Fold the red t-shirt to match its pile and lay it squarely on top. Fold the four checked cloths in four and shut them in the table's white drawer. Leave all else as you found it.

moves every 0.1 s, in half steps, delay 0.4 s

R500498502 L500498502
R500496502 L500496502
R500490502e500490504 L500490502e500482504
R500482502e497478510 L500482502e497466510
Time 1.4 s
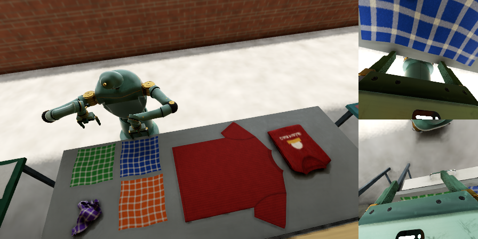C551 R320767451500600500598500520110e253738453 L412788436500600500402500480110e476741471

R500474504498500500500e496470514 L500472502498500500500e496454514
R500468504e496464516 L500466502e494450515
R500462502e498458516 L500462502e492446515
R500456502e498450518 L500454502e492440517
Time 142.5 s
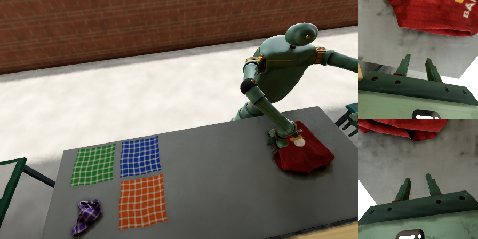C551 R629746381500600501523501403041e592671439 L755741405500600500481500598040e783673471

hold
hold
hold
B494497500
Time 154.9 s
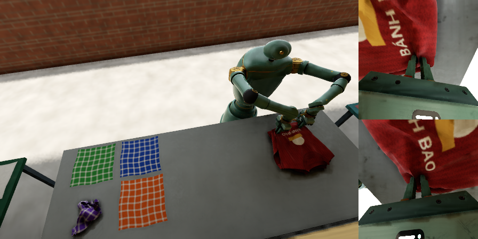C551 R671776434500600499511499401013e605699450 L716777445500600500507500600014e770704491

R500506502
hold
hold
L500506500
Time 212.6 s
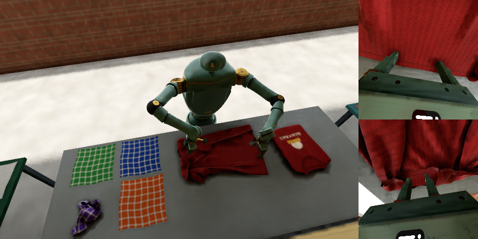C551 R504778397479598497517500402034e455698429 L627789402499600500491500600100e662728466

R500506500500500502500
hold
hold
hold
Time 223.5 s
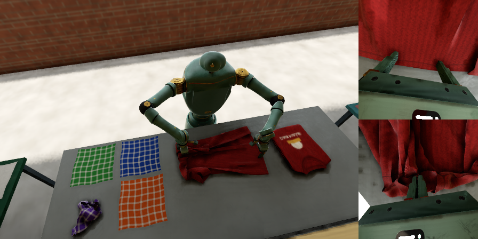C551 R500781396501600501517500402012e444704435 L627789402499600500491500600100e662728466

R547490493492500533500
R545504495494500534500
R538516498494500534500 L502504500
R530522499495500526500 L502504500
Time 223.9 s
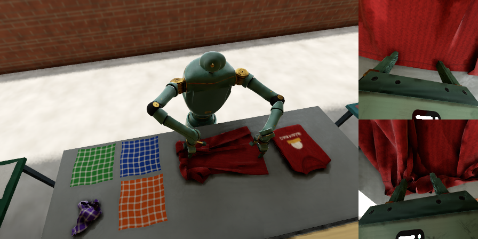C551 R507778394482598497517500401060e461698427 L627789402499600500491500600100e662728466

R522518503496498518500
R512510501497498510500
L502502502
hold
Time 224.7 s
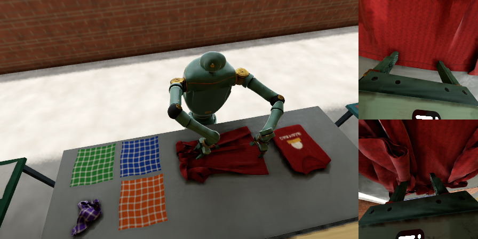C551 R518782394453588492517500402060e486698422 L627789402499600500491500600100e662728466

L502504500
R500500500500500500491
R501500494
R502502486500500500478
R501504478
R499506472500500500491
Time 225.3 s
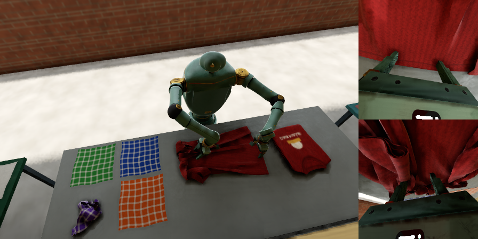C551 R518782394453588492517500402055e486698422 L627789402499600500491500600100e662728466

R493510475
R486516482
R477516489 L502502502
R473512491
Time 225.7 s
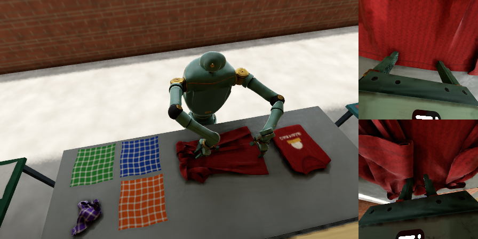C551 R518783390453588492517500401020e487700422 L627789402499600500491500600100e662728466

R468506494
R468502496
R466500498
R466500500
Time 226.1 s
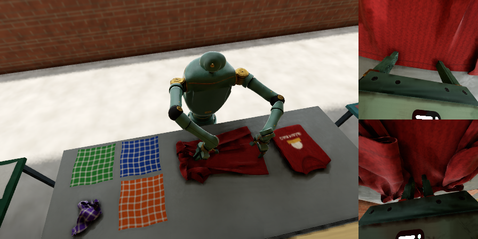C551 R515786387453588492517500401020e485702421 L627789402499600500491500600100e662728466

R464500500
R466498498
R468498498e465502506
R466498498e461512506
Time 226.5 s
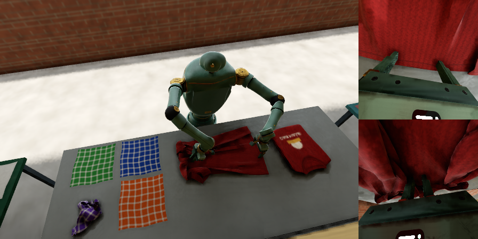C551 R508786386454588492517500402020e479701422 L627789402499600500491500600100e662728466

R466500498e463512506
R466500498e469504506
R468500498500500498500e473498507
R466498496 L500504500
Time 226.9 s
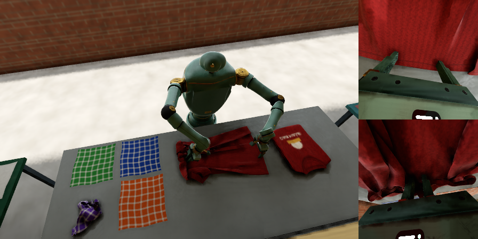C551 R501786385454588492517500402020e472702423 L627789402499600500491500600100e662728466

R466500496
R466500496e469508508
R466500496500500498500e463516510 L502502500
R466500498
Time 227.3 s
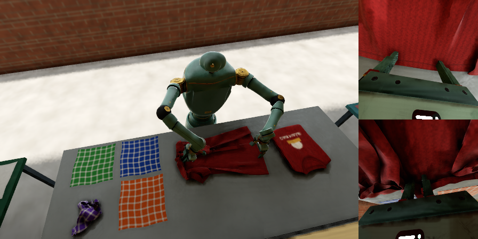C551 R494786385454589492517500402020e466702424 L627789402499600500491500600100e662728466

R466500496
R468498496500500500500
R466500496500500498500
R466500496
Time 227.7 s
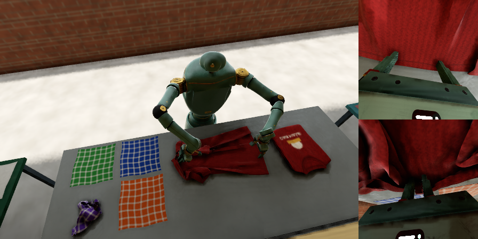C551 R486787384456589492517500402020e459704427 L627789402500600500491500600100e662728466

R466500496
R468498494
R466498494502500498500 L500504502
R466498494
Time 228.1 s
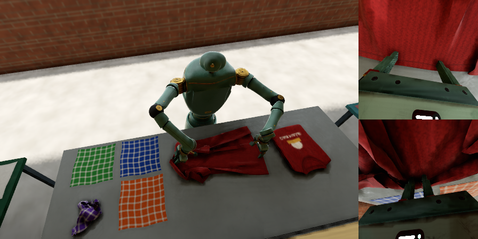C551 R479787383457590492518500402020e454704429 L627789402499600500491500600100e662728466

R466500496e474510513
R468500496e472516515 L502502500
R466500496500500498500
R466500496
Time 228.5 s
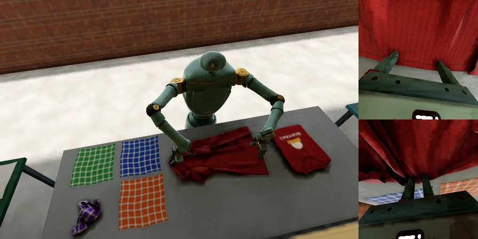C551 R472787382457590493518500402020e450704431 L627789402499600500491500600100e662728466

R472500497
R478500497
L500504502
R496498500
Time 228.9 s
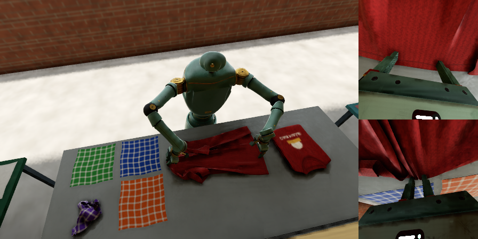C551 R466787381458591493518500402020e445706434 L627789402499600500491500600100e662728466

L500502502
hold
hold
R500486500501502492500
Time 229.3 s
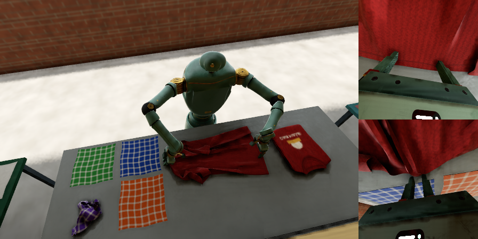C551 R462787380458591493518500402020e444706435 L627789402500600500491500600100e662728466

R500470500502502486500
R500444500502500482500
R502424500504500480515
R508412501505500478500
R516414502504502480529
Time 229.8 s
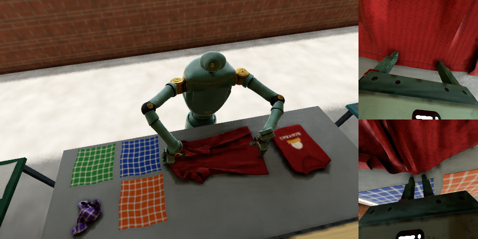C551 R462784380463593493517500401020e442705436 L627789402500600500491500600100e662728466

R532418504504502482500 L502504500
R548420506504500484514
R558424507504500486500
R562428507503500488513
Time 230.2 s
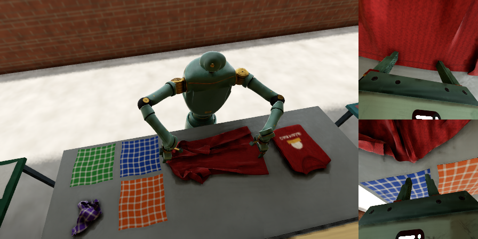C551 R463767380477597495517499402055e437699441 L627789402500600500491500600100e662728466

R562432507503500490500
R564432507501502490512
R566432506501502490500
R566432508503500490511
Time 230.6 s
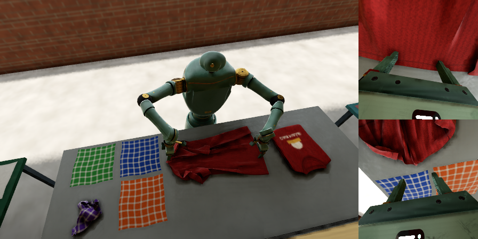C551 R474751382487599497517500402082e440693441 L627789402499600500491500600100e662728466

R566432508503500490500
R564434507501500490506 L500502502
R552446506501500492500
R536462504
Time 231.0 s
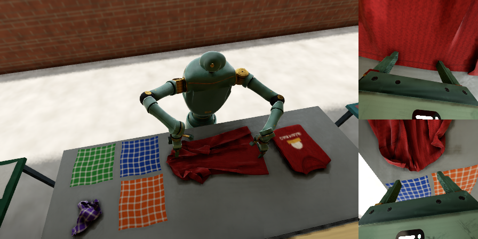C551 R489735383495600499517500401105e446686439 L627789402499600500491500600100e662728466

R520478502500500498500
hold
hold
hold
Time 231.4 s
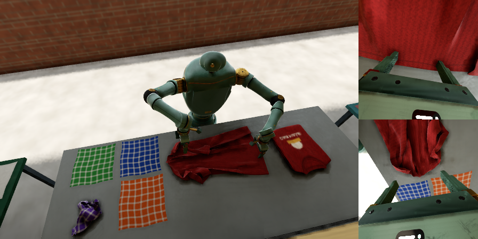C551 R499725384500600500517500401110e452681438 L627789402500600500491500600100e662728466

hold
hold
hold
R498500502
hold
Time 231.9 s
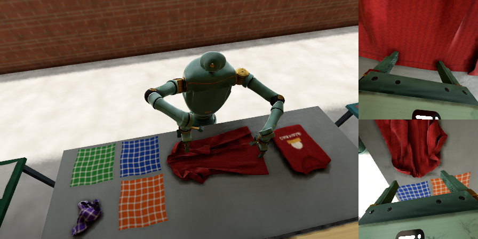C551 R500725384500600500517500401110e453681438 L627789402500600500491500600100e662728466

R500500500
hold
R504502502500500500492
R513510508 L502498500
R529522513500500500478 L502492500
R546538519 L500480500
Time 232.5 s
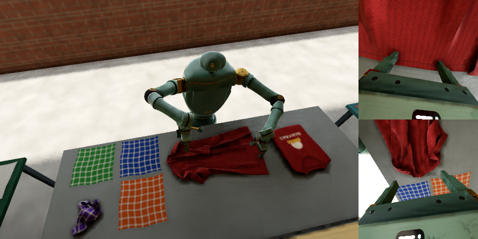C551 R499725384500600500517500401110e453681438 L627789402500600500491500600100e662728466

R560550525500500498486 L500466502
R563556527500498498500 L500456502500500498500
R564560525500498498490 L500448502
R564562523 L502444504
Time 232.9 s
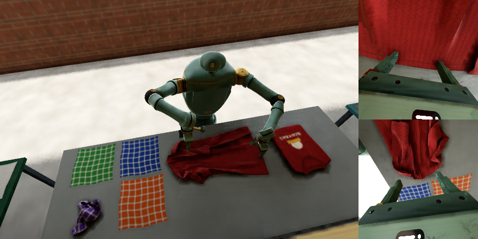C551 R505729387500600500517500401088e454683436 L627787402500600500491500600100e662727466

R562562523500500500491 L507438509502498500500
R560562523 L513432524502496500500
R556562521498500498494 L520426535500496500500
R550558518 L525426543500496500500
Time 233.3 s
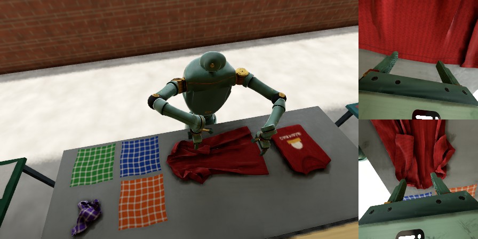C551 R518742391500600500518500402064e458689431 L627777402500600500491500600100e663721466

R545554515500500498494 L527426547
R541552515 L529426550502496500500
R537550512500500500497 L529430548
R531540512 L524442539
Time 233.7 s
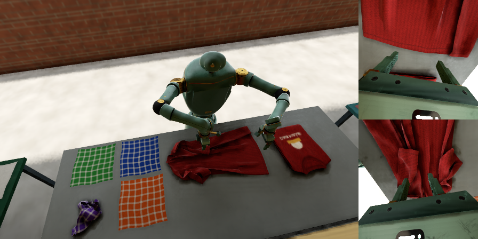C551 R531756395500600500517500401043e465695426 L632760409500600500488500599100e668713471

R521528508 L517458528502498500500
R512514503 L508478515
hold
L500498502
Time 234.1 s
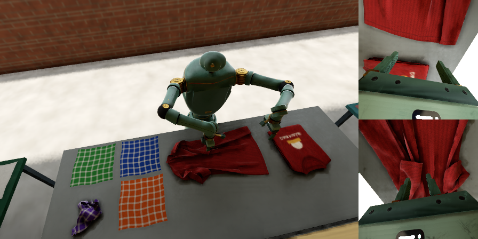C551 R538765397499600501517501401040e472701423 L637748417500600500487500599100e674706479

hold
hold
hold
R498504500 L495506511500500500495
R498510500 L491512525500500500486
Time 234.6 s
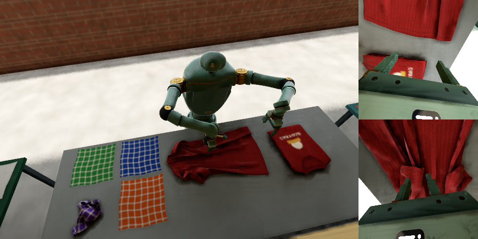C551 R539767398500600500517500401040e473702423 L638745419500600501486499599100e674704481

R498518500500502498500 L487518541
R498522498500504498503 L484522551500498500490
R496524496498504500500 L482524554
R496526496498504500500 L480526554500498502490
R496526498500504500500 L482526554
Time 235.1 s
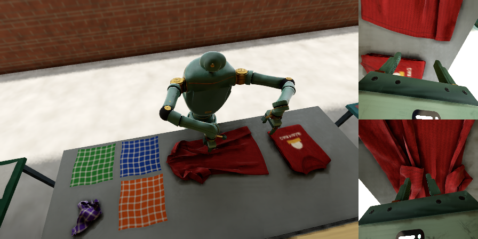C551 R539769398500600500517500401040e473703423 L637747422500600501486500599086e676705484

R496524498500504500500 L482526554500498500491
R498524498 L480526554
R498524496500504500503 L480526554500498500490
R496524496500504500500 L481526556
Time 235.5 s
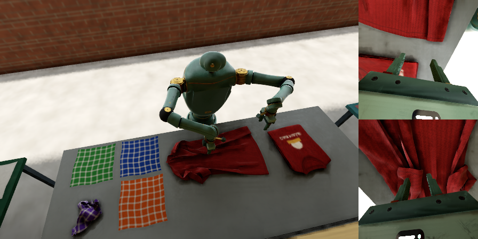C551 R538775396500600500514500401043e472707422 L633753435500600500485500599066e679708490

R496522496 L482524554502500502495
R496520498498502500500 L485520545502500502500
R498514500 L488514531
R500508500500502500500 L494508517500498500500
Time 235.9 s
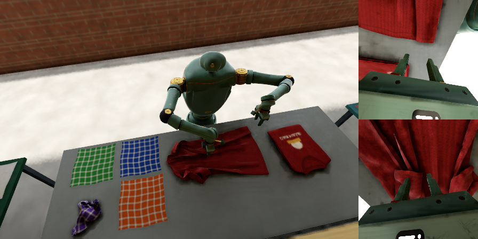C551 R538779396500600500511500401046e473710422 L630758444501600499483501599047e682710496

R500502500
hold
hold
R499498506500500498489
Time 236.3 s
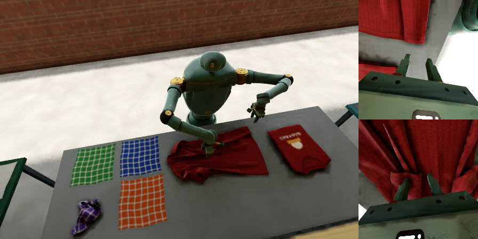C551 R537783395500600500510500400046e473712422 L627762453500600500483500598042e683711500

R499498510500500498477
R496500514
R496500514500500500490
R497498512
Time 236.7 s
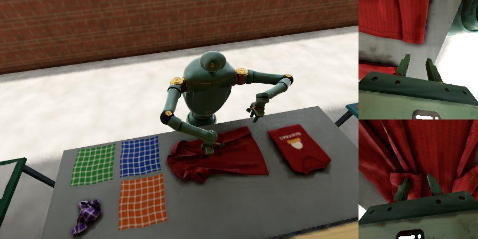C551 R537783395500600500509500400038e473712422 L627762453500600500482500598042e683711500

R497498512500500500493
R497498512500500500493
R499500512
R499500508
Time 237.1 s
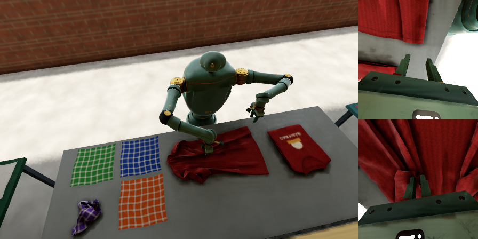C551 R537783398501600500509500400005e471712422 L627762453500600500482500598042e683711500

hold
R500498502
hold
hold
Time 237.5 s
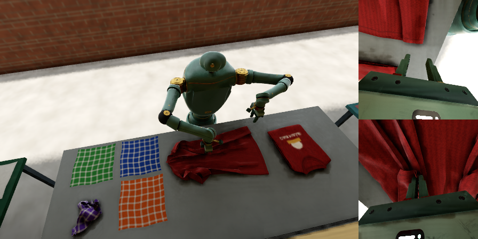C551 R537783400501600500509500400005e470712422 L627762453500600500482500598042e683711500

hold
R496488502
R494474503
R487458509500500502500
R482450516
R477446522
R477446526
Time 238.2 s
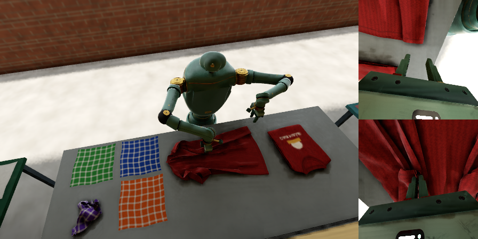C551 R536780400501600500510500400005e469710423 L627762453500600500482500598042e683711500

R475448527
R474452531500498502500
R474456535500496500500
R471460539500496500500
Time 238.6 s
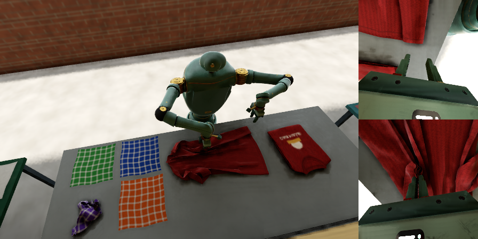C551 R531769405500600500510500400005e464704425 L627762453500600500482500598042e683711500

R471462541502496500500
R473464541
R478470534500498500500
R483480526500498502500
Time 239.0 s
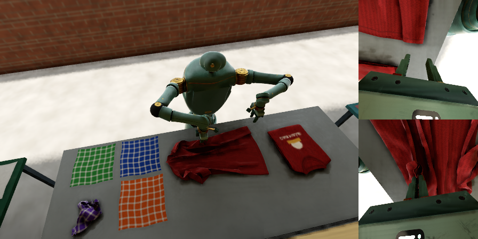C551 R526761411500600499512499401005e457699429 L627762453500600500482500598042e683711500

R490488515
hold
R500498502502500500500
hold
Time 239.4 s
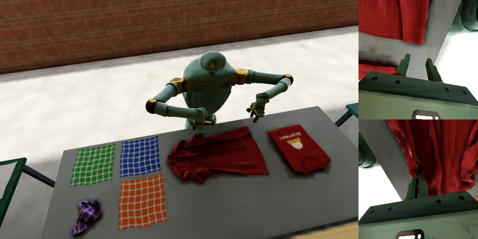C551 R522755418500600499514499401005e451695432 L627762453500600500482500598042e683711500

hold
hold
hold
hold
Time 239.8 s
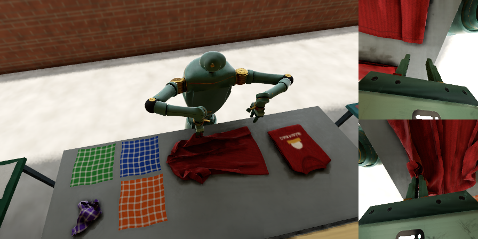C551 R521755419500600500514500401005e451695433 L627762453500600500482500598042e683711500

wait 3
L500498498 B499500500
L500498496 B497500500
L501498494 B496500500
L501500492 B495500500
L501500488 B494500500
R500500500 L502500486 B493500500
L504498484 B492500500
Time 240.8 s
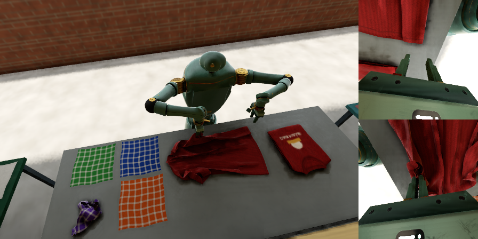C551 R521755420500600500514500401005e451695433 L627762453500600500482500598042e682711500

L504498482 B490500500
L504500480 B489500500
L502500480 B488500500
L503498476 B488500500
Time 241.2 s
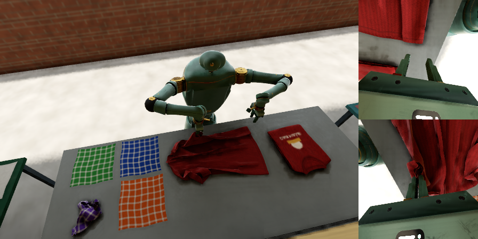C551 R521755423500600500514500401005e450695436 L627762453500600500482500598042e681711501

L503498474 B487500500
L505500472 B486500500
L505500472 B485500500
L505498472 B484500500
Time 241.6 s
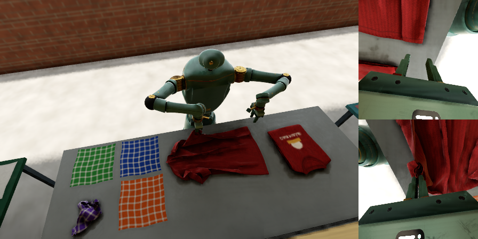C551 R520755427500600500514500401005e450695441 L627762453500600500482500598042e680711503

L506498468 B484500500
L506498468 B483500500
L506500466 B483500500
L506500468 B483500500
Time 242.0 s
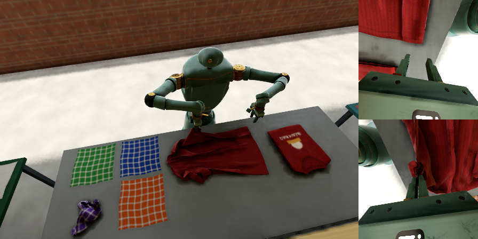C551 R519755433500600500514500401005e448695447 L627762453500600500482500598042e677712505

L506498466 B483500500
L506498466 B482500500
L506498466 B482500500
L506500466 B482500500
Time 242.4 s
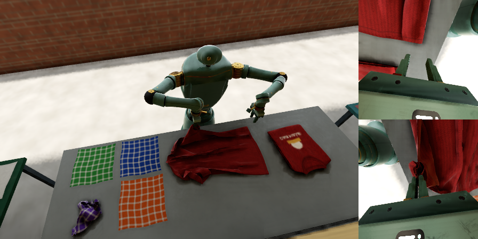C551 R518755439500600500514500401005e447695454 L627762453500600500482500598042e674712508

L506500464 B482500500
L506500466 B482500500
L508498469 B483500500
L506498468 B483500500
